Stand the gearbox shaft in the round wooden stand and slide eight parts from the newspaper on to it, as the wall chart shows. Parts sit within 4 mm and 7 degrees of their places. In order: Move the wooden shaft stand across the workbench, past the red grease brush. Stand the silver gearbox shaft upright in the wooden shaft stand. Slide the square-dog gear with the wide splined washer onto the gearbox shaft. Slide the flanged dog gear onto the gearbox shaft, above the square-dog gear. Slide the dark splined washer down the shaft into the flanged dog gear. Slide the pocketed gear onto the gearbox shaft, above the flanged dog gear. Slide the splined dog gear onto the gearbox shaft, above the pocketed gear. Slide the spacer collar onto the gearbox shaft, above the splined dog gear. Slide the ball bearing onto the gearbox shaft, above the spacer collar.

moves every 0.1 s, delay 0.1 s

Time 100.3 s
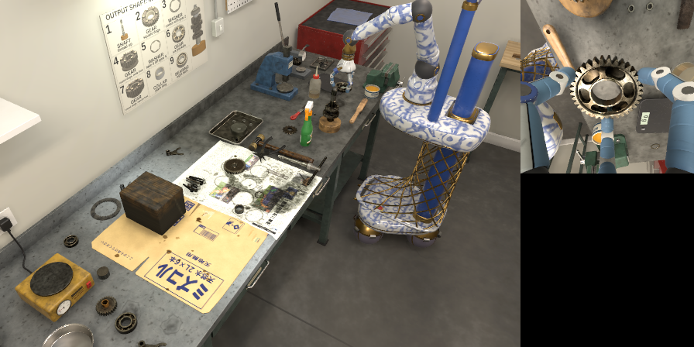C541 R604762725500600501469499595081t500451647i541524646m458524646e671659698

R486459473499489500500
R486462473500489500500e505500495
R487473475500491500500
R488485478500493500500
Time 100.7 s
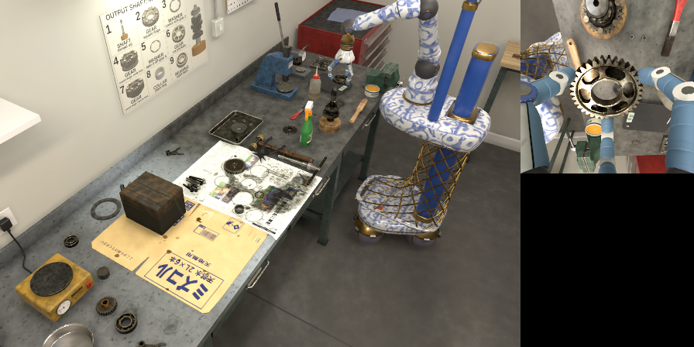C541 R599747715500600500456500590081t500451647i541524647m458524646e674658697

R493494487
R497498495
R500499499499500500500
hold
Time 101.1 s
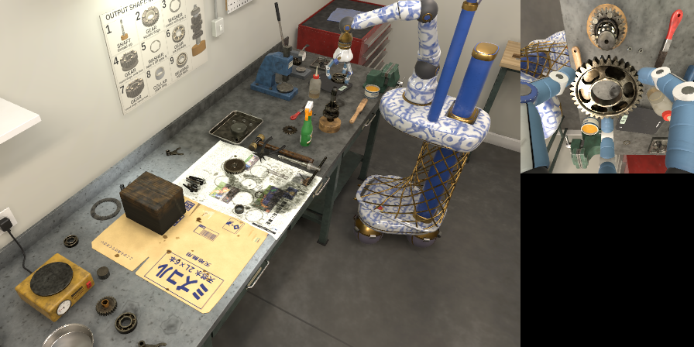C541 R595744709500600501450499587081t500451647i541524647m459524646e673660695

hold
hold
hold
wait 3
R495500491m516489497
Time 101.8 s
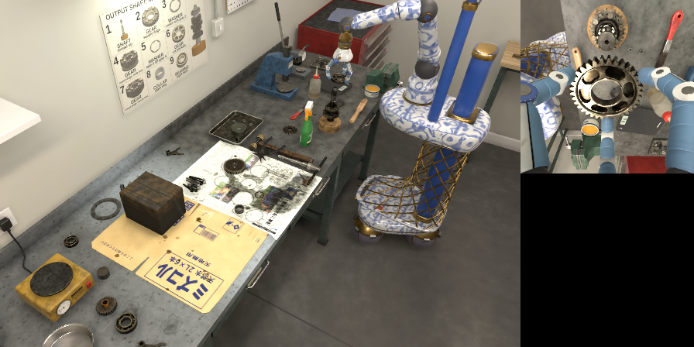C541 R595744709500600500450500587081t500451647i541524647m459524646e673660695

R489501481
R486503475
R487504475
R491510482
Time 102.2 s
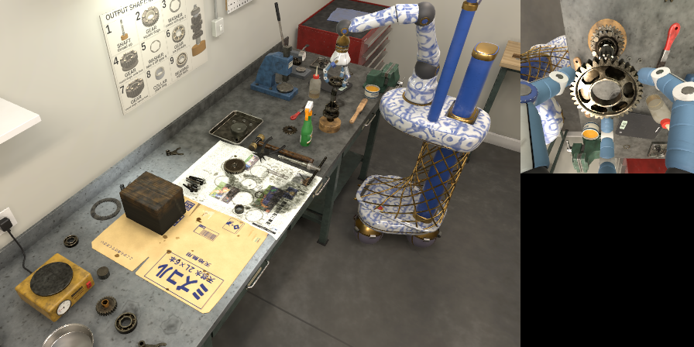C541 R591745701500600500450500587081t500451647i541524647m458524646e670662692

R495517491
R498522497
R500525499
R500530500
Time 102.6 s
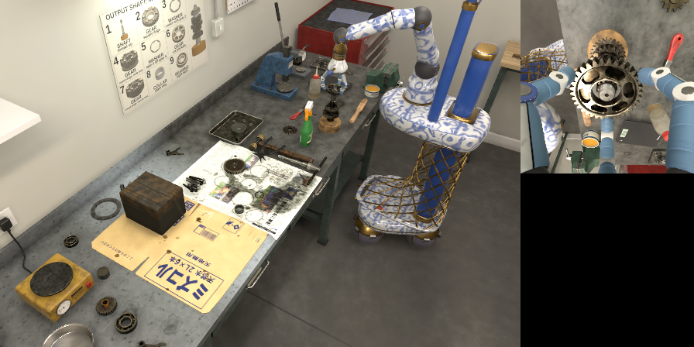C541 R589755697500600500450500587081t500451647i541524647m458524646e665666687

R500534500
R500533501e489511491
R501528500
R501521500
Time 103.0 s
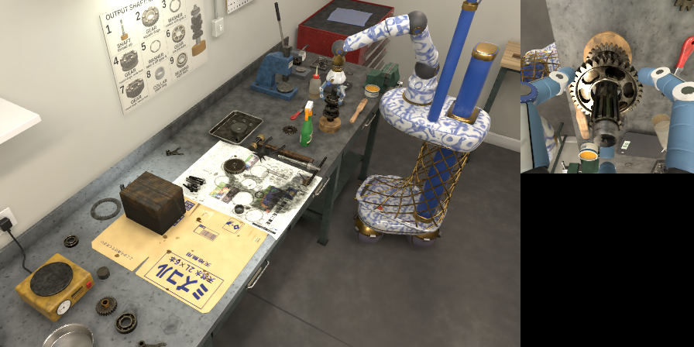C541 R589769697500600500450500587081t500451647i541524647m458524646e661670684

R501514500
R500506501
hold
R500500500
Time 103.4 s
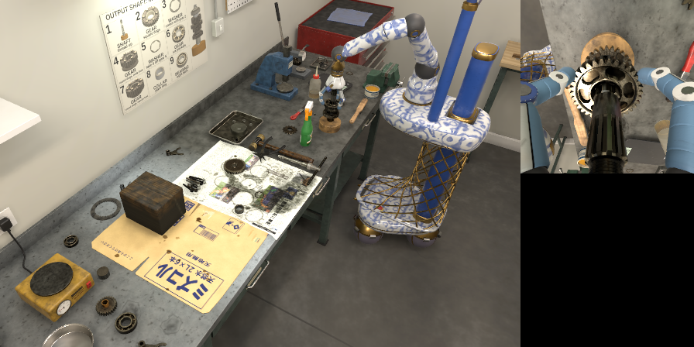C541 R589773697500600500450500587081t500451647i541524647m458524646e659671684

hold
R500501500t500511499i488492498m513492498
Rt500504500i496497500m504497500
Rt500499500i501500500m499500500
Rt500499500i501501500m499501500
Rt500498500i501501500m499501500
Rt500498500i502501500m498501500
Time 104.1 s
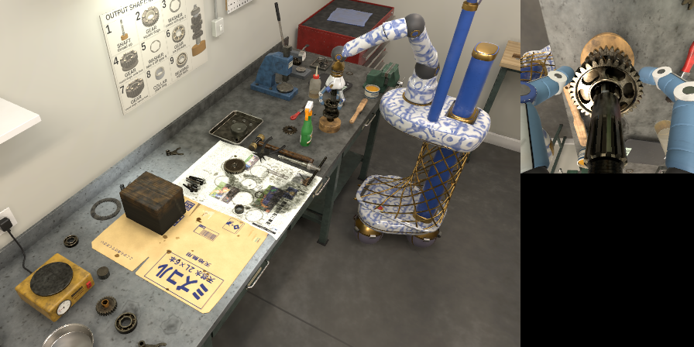C541 R589773697500600500450500587085t500449647i543525647m456525646e659671684

Rt500497500i502501500m498501500
Rt500499500i502501500m498501500
Ri502501500
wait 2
R500485500t500496500i505503500m496503500
R500469500
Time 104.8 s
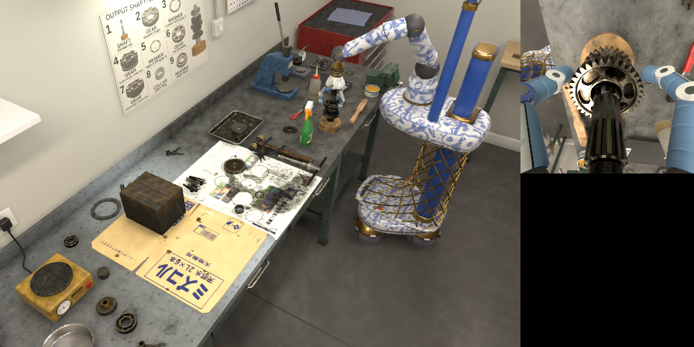C541 R589771697500600500450500587092t500446647i546527647m453527647e660670684

R501456500
R500451500
R493450500500500501500m499500500
R484454500500500503500e503496503
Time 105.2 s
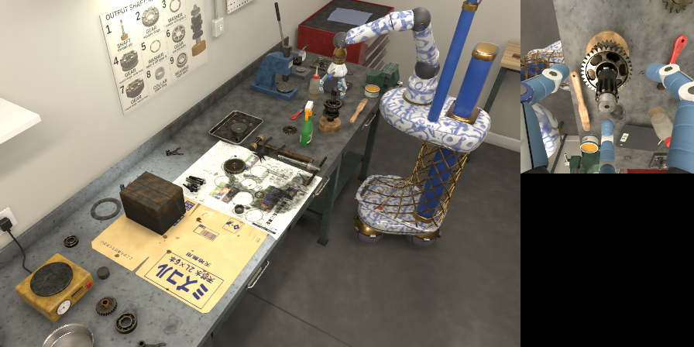C541 R588754697499600500450500587099t500443647i550529647m451529647e665666687

R469470499500500507500
R455486498500499510500
R448496498500500512500
R447499499500500513500
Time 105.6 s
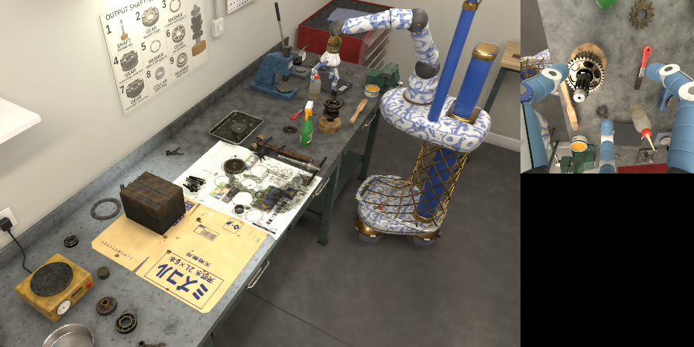C541 R574743697489599500450494586099t500443647i550529647m450529647e662667688

R447500498499500514500
R447501498499500514500
R447501498500500514500
R447501498500499514500
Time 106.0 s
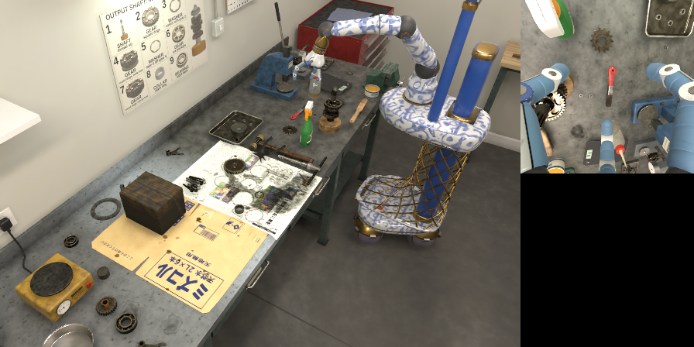C541 R549742696469595500452484586099t500443647i550529647m450529647e649677687

R447501498499499514500
R446502499499500514500
R446501499499500514500
R448501498499500514500
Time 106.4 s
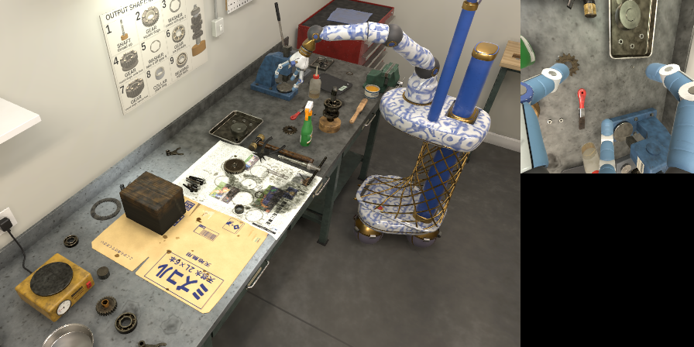C541 R529742695454589500455477586099t500443647i550529647m450529647e641684689

R457501499499500512500
R467501499500500509500
R481501500500500506500
hold
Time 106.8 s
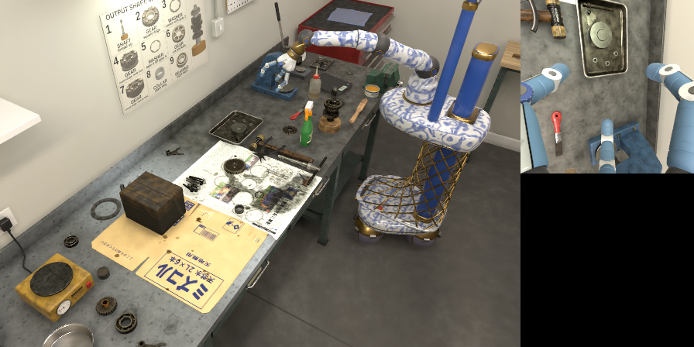C541 R512743695442581500459470586099t500443647i550529647m450529647e630698694

hold
hold
hold
B497496500
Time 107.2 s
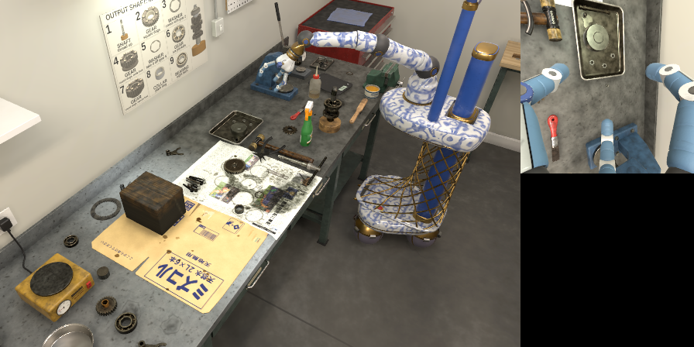C541 R512743695441581500459470586099t500443647i550529647m450529647e630698694

B493488500
B487479500
B483471500
B479464500
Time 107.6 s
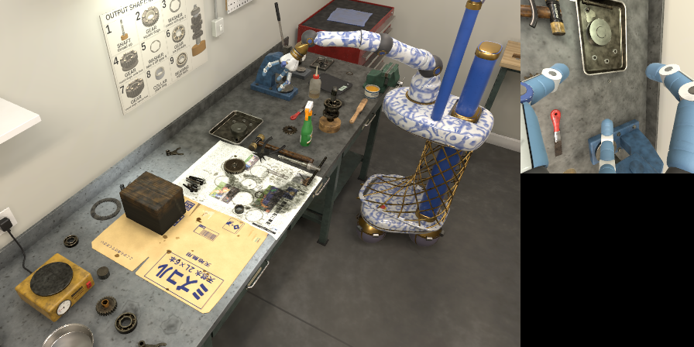C541 R518743698441581500459470586099t500443647i550529647m450529647e635698696

B476459500
B473455500
B472453500
B472453501
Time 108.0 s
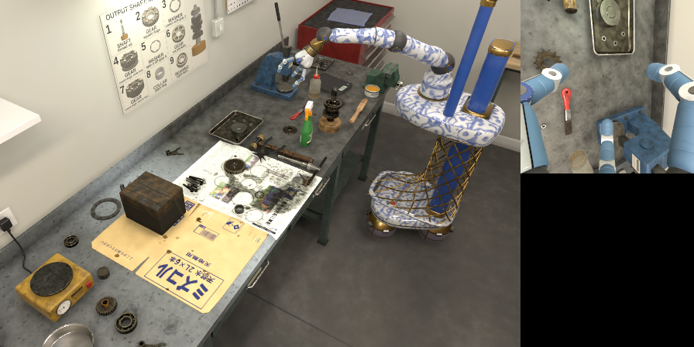C541 R539743707441581500459470586099t500443647i550529647m450529647e658698707

B473454501
B474457500
B477463500
B482470500
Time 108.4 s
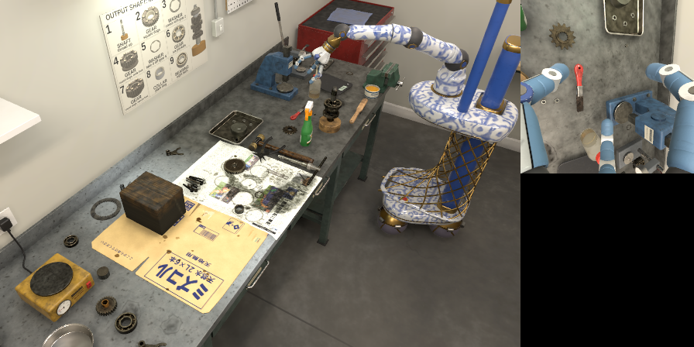C541 R557743715441581500459470586099t500443647i550529647m450529647e673697714

B486477500
B491485500
B496493500
B501494500
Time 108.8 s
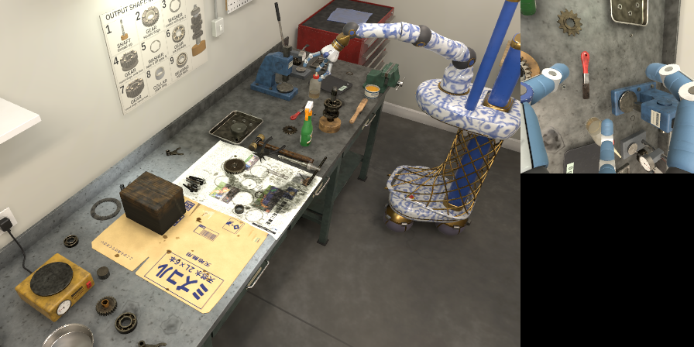C541 R566742720441581499459470586099t500443647i550529647m450529647e684697719

B505488500
B509479500
B512470500
B514461500
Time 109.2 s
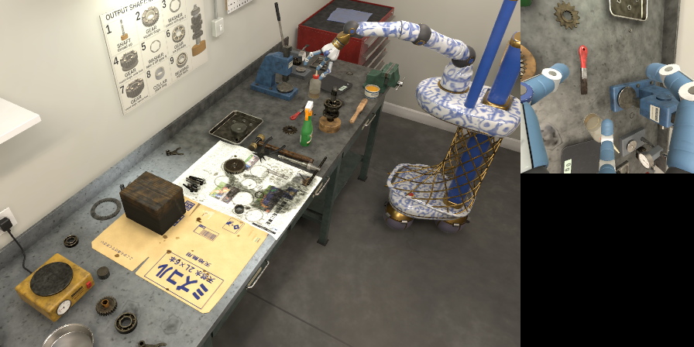C541 R567743726441581500459470586099t500443647i550529647m450529647e685698724

B517454500
B519448499
B522442499
B523438500
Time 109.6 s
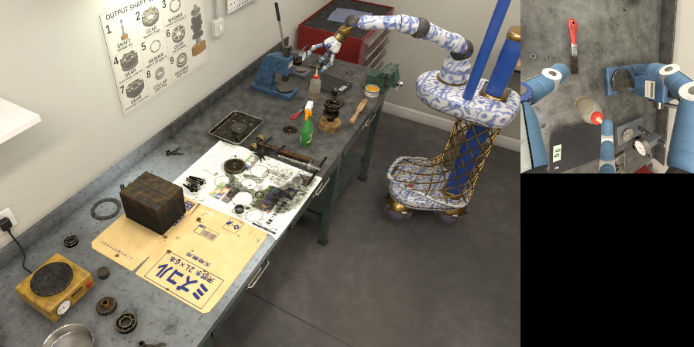C541 R573743750441581500459470586099t500443647i550529647m450529647e691698750

B525435500
B525434500
B525433500
B525434500
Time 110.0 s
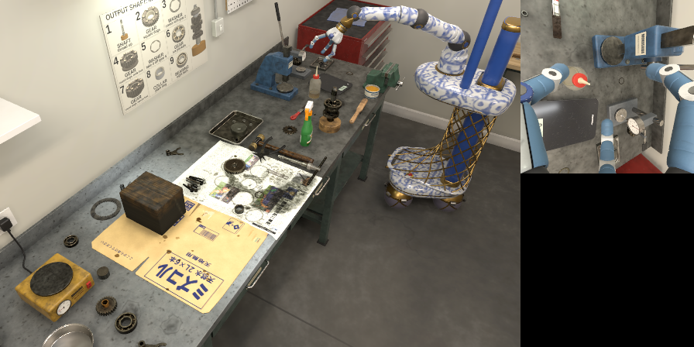C541 R579743775441581500459470586099t500443647i550529647m450529647e697697771

B524436499
B523440499
B521444500
B519450500
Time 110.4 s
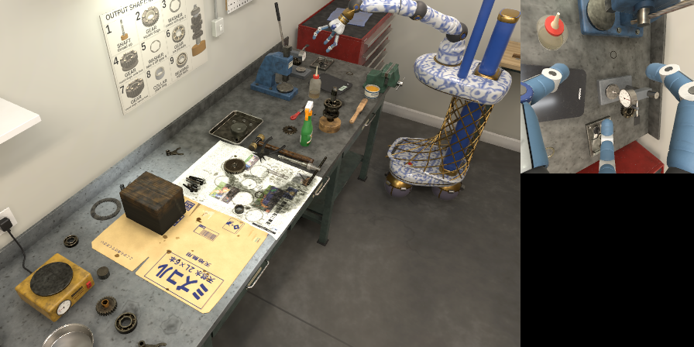C541 R586743803441581500459470586099t500443647i550529647m450529647e703697799

B516457500
B513464500
B510472500
B507481500
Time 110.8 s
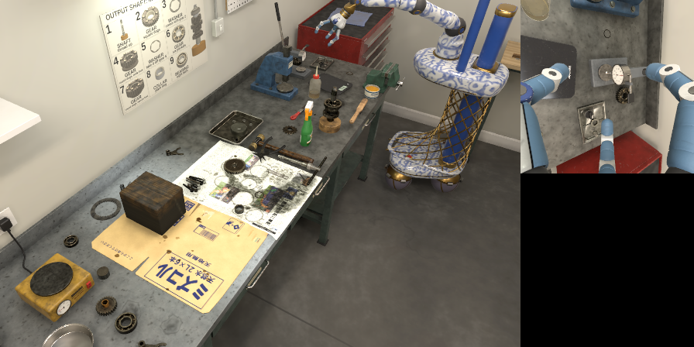C541 R590743821441581500459470586099t500443647i550529647m450529647e708697819

B504490500
B503496500
B507497500
B514495500
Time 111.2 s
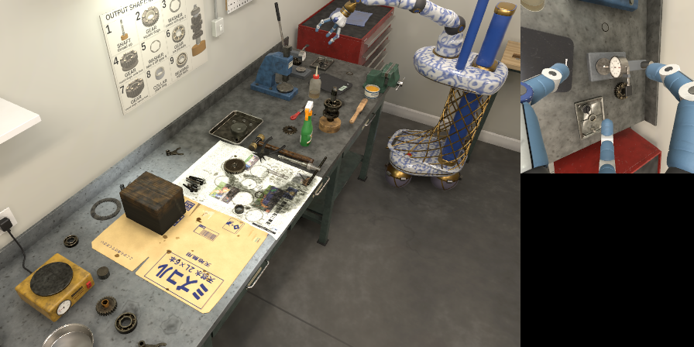C541 R591742826441581500459470586099t500443647i550529647m450529647e709697825

B522491500
B528488500
B534486500
B538484500
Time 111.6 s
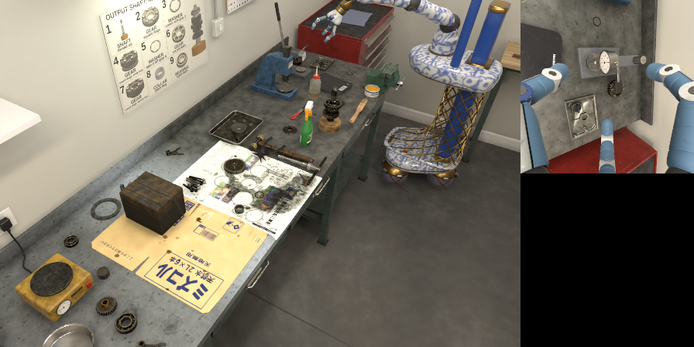C541 R585743834441581500459470586099t500443647i550529647m450529647e705697832

B541482501
B543481501
B543482501
B543482500
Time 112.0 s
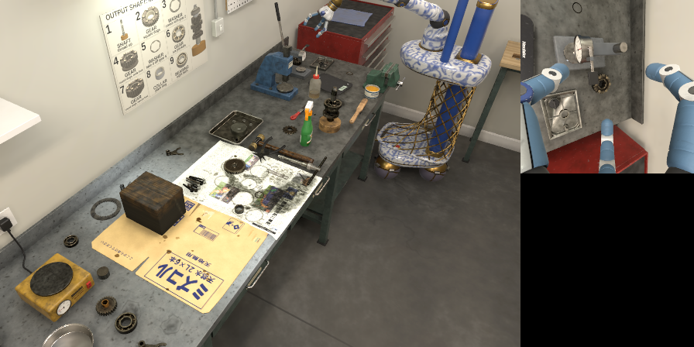C541 R574743852441581500459470586099t500443647i550529647m450529647e692697851

B541483500
B538484500
B533486500
B527488501
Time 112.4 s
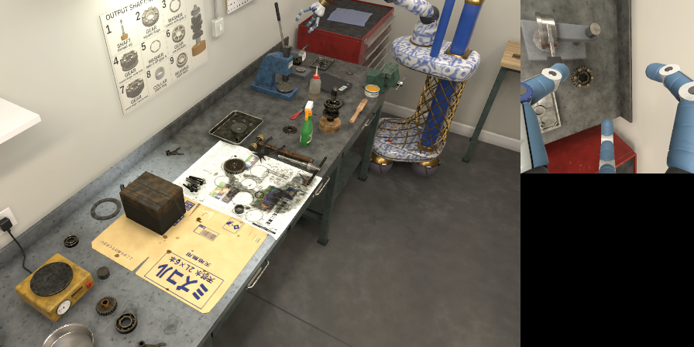C541 R564743867441581500459470586099t500443647i550529647m450529647e683697866

B521491501
B515494500
B508497500
hold
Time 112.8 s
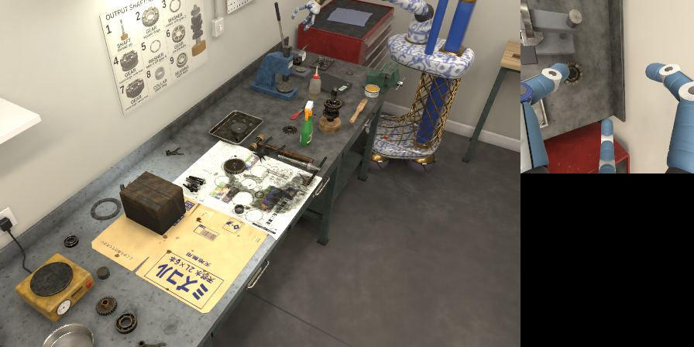C541 R560743872441581499459470586099t500443647i550529647m450529647e679697872

hold
hold
hold
hold
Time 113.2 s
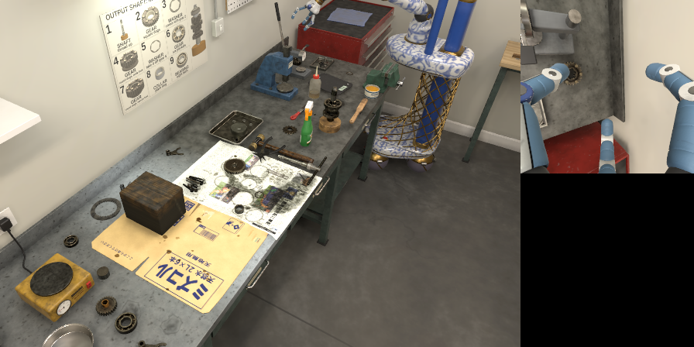C541 R560743872441581500459470586099t500443647i550529647m450529647e679697872

hold
R500507504500496501500
R499515507499491502500
R499526507498487503500
R499534505498485504500
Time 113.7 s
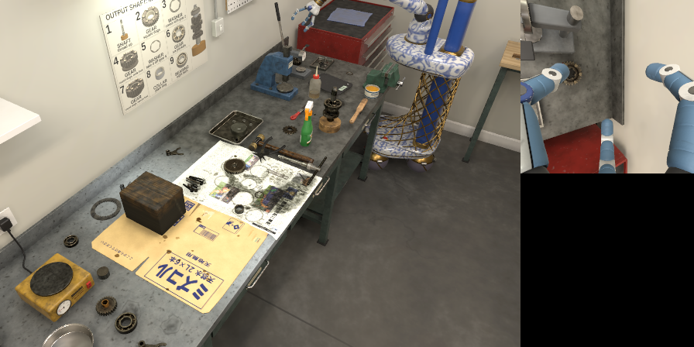C541 R560747874440580494452470583099t500443647i550529647m450529647e679695874

R500539503499484505500
R500538503498483505500
R500538503498483505500
R499539503498483505500
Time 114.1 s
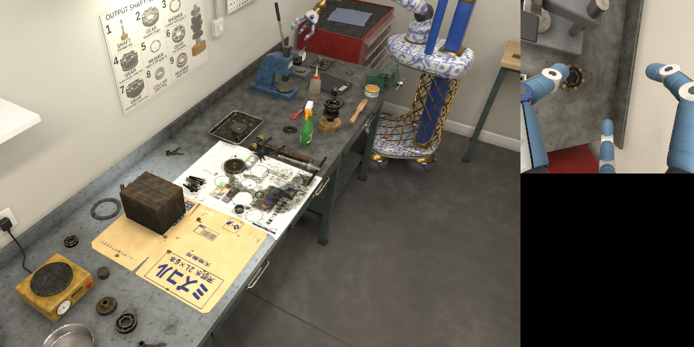C541 R560761875438576480438468572099t500443647i550529647m450529647e678695881

R499539503498483505500
R500537504498484505500
R500529504499487504500
R500521502499491503500
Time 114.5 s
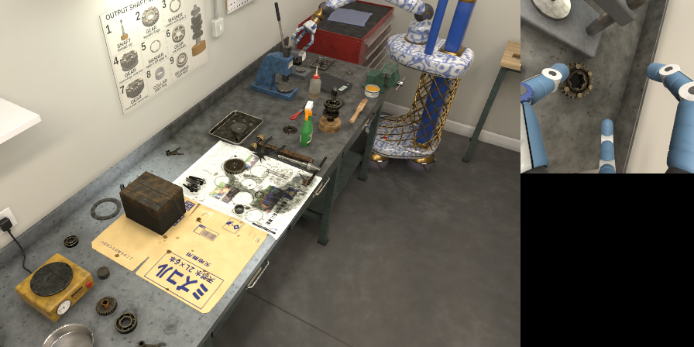C541 R560778875440571464425465556099t500443647i550529647m450529647e673702893

R500512500499494501500
R500505500
hold
hold
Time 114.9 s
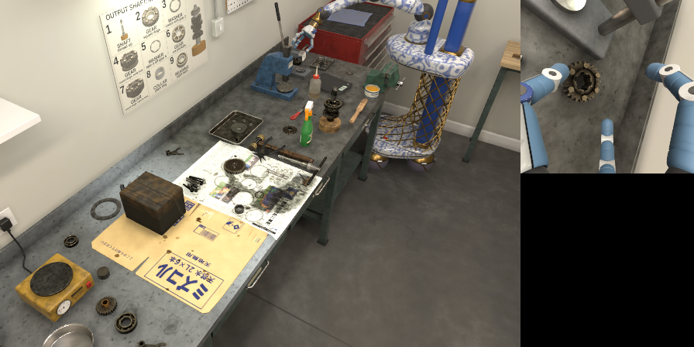C541 R560784876442570457420464549099t500443647i550529647m450529647e671708897

R497511496
R494523492
R491528489
R491526490500500501500
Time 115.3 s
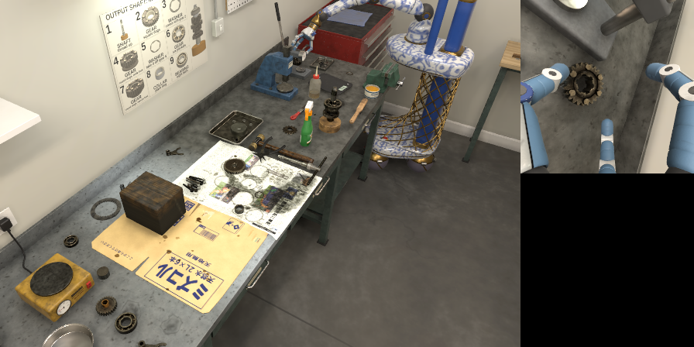C541 R558789874443570457420465549099t500443647i550529647m450529647e669712897

R491523491
R492518493t500503500i498499500m503499500
R495510496t500505500i496498500m504498500
R499504500m504497500
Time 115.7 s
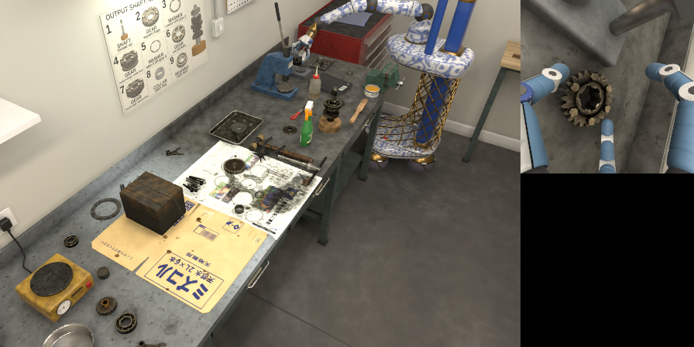C541 R555799870443570457420464548098t500443647i550529647m451528647e667725895

Ri496497500m504497500
R501500501t500504500i496497500m504497500
R501500501t500501500i496497500m505498500
R501501501t500499500i496498500m505498500
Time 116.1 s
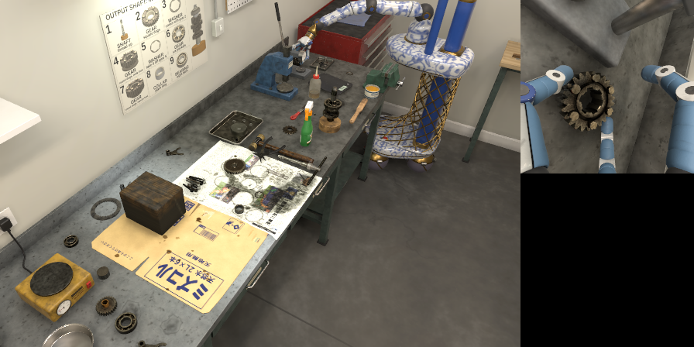C541 R555800870442569457420464549087t500448647i545526647m456525647e666726895

Rt500499500i496498500m504498500
R501501501i496498500m504497500
R501501501i496498500m500499500
Rt500501500i499500500m501499500
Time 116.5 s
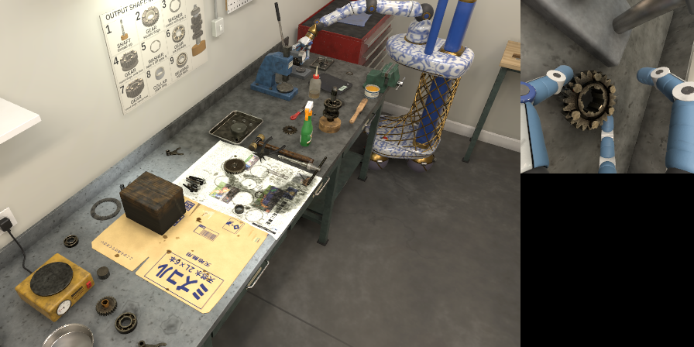C541 R555800870442569457421464549081t500447647i540523647m460524647e667726895

R501501500t500511499i487493498m513492498
R501500500t500522496i475486492m526485492
Rt500529493i469482487m534479486
Rt500526494i480488491m529478487
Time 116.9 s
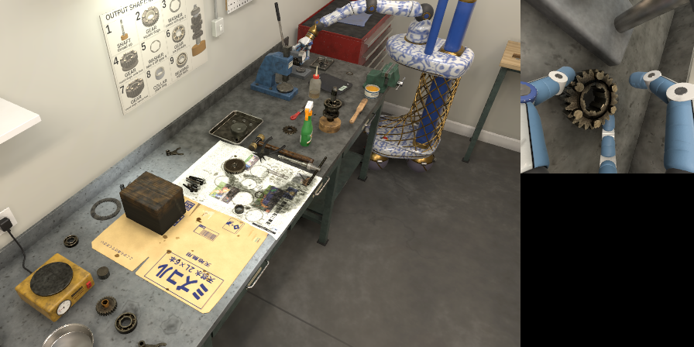C541 R555801871442569457420464549067t500451646i527516644m464524646e667725895

Rt500526495i493496498m521474490
Rt500519497i507504506m508475495
R501497500t500515499i513508508m503477498
R501495500t500512499i514508506m501481499
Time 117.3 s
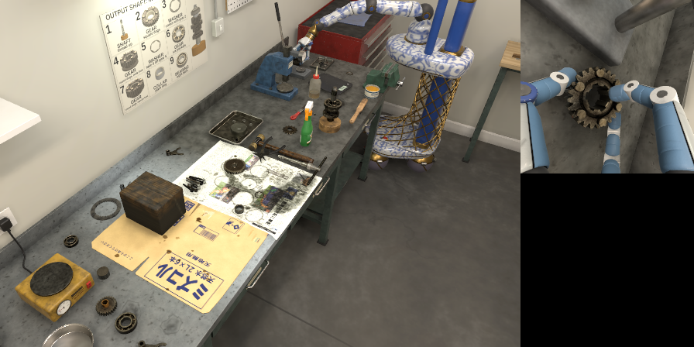C541 R555801870442569457420464549051t500452646i511506639m472527645e667726895

Rt500510499i511506503m503486498
Rt500509499i509505502m506490498
Rt500511499i503502501m511489497
Rt500515498i496497499m517486495
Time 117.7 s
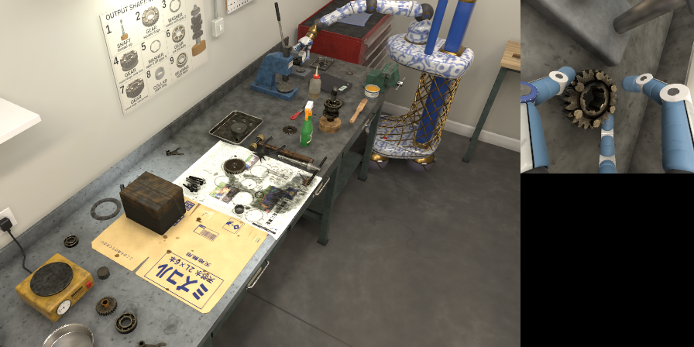C541 R555800870442569457421464549068t500450647i527515645m461523647e667725895

Rt500522496i487492495m525481491
Rt500531493i478487489m535476484
Rt500532492i481489490m535473483
Rt500530492i491495495m529471485
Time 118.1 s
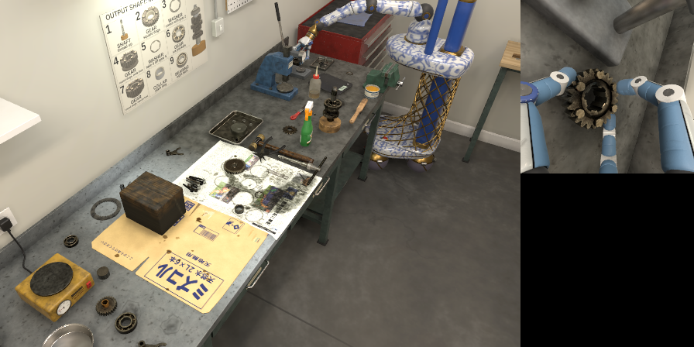C541 R555800870442569457421464549051t500453647i510506638m469527646e667725895

Rt500525494i504503503m517469489
Rt500520496i512507507m509471493
Rt501515498i515509508m504475496
Rt501514498i512507505m504479497
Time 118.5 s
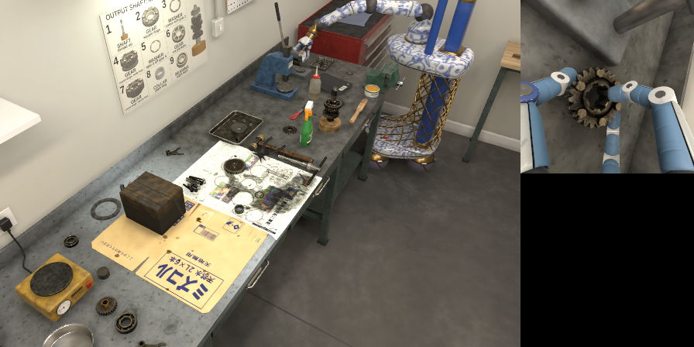C541 R555800870442569457421464549051t500452647i511506639m470527646e667725895

Rt501516497i505503501m511480495
R501499501t500522496i494497497m523477491
Rt500527494i487492494m530474487
Rt500529493i487492493m532473485
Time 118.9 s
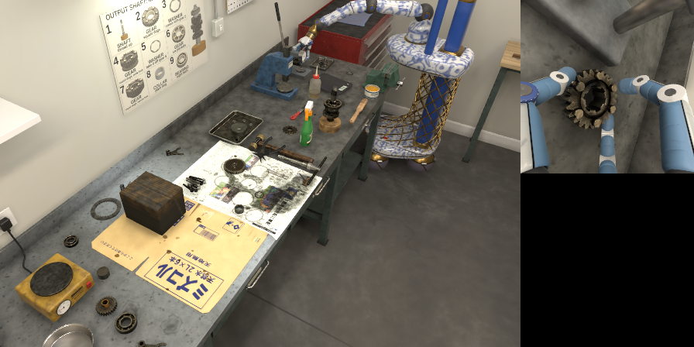C541 R555800870442569457421464549059t500451647i517510642m462523647e667725895

Ri493496496m529472486
Rt500526494i501501501m523472488
Rt500522496i506504504m519475491
Rt500511499i502501502m510490498
